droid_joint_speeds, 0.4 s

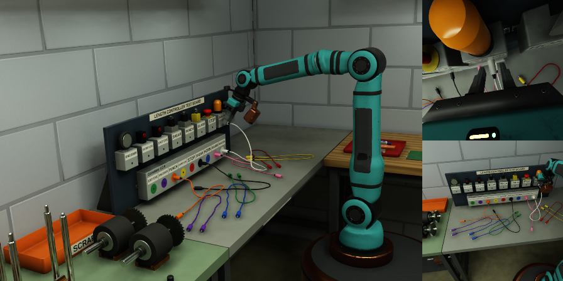R joints -4 -5 108 12 51 168, 699 77 198, 43 19 -88, 21 -97 -10, 32. Camera -695 1761 668, 64 -72 -25, -75 -65 -5

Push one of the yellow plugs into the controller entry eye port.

[0.07, -0.12, 0.05, 0.09, 0.10, -0.27, 0.71]
